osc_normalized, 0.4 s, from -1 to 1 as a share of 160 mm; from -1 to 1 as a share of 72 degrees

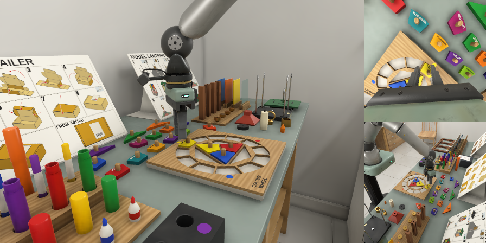R 588 8 839, 0 0 -100, 74 -68 0, 28. Base. Camera 284 486 1040, 50 -81 -29, -85 -52 -3

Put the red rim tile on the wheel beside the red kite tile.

[0.224, 0.538, 0.024, 0.001, 0.000, 0.205, 0.50, 0.000, 0.000, 0.000]
